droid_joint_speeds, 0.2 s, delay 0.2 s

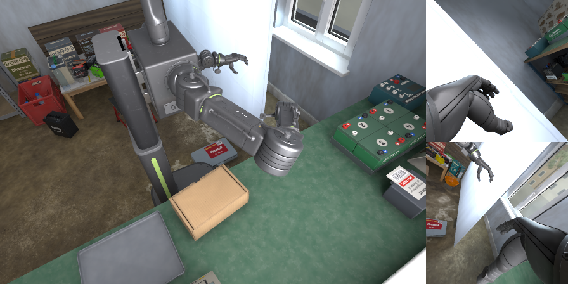R joints 80 73 -108 123 74 -23 -2, 429 -185 865, 10 14 -98, 57 80 17, 81, tips 12 -11 103, 20 89 104, 5 90 105, -8 33 58, -18 33 51. L joints -15 20 3 126 19 -38 2, 481 239 858, 57 -8 -82, -81 12 -57, 58, tips 13 -4 104, 17 -75 106, 3 -75 105, -10 -75 102, -23 -77 91. Torso joints 701. Base. Camera -81 -793 1616, 21 62 -75, 91 -40 -8

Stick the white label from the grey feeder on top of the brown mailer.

[-0.20, 0.31, 0.11, 0.11, -0.66, 0.25, 0.63, 0.13, 0.000, 0.050, 0.005, 0.000, -0.060, 0.005, 0.000, -0.055, 0.000, 0.000, 0.000, 0.000, 0.000, 0.000, 0.000, 0.00, 0.00, 0.00, 0.01, 0.00, 0.00, 0.00, 0.28, 0.000, 0.000, 0.000, 0.000, 0.000, 0.000, 0.000, 0.000, 0.000, 0.000, 0.000, 0.000, 0.000, 0.000, 0.000, 0.000, 0.000, 0.000, 0.00]
